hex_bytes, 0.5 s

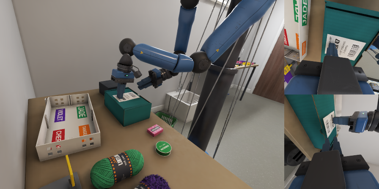R 16 263 694, -83 37 -43, -28 -92 -26, 14. L -79 287 598, -11 99 -7, 81 13 57, 0. Camera 386, 4 41 91, 100 -10 0

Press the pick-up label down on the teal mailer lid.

4F38E76F37D0A117204DD80396E735800800800FFF
